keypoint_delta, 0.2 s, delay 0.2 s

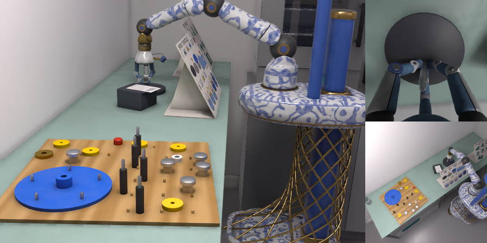R -164 486 2021, -1 100 1, -73 0 -68, 7, tips 0 -16 146, 7 4 144, -10 1 147. Base. Camera 530, 1 32 95, 100 -2 0

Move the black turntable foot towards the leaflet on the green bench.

R500501491504501499497500493t500516492i486491489m519491486
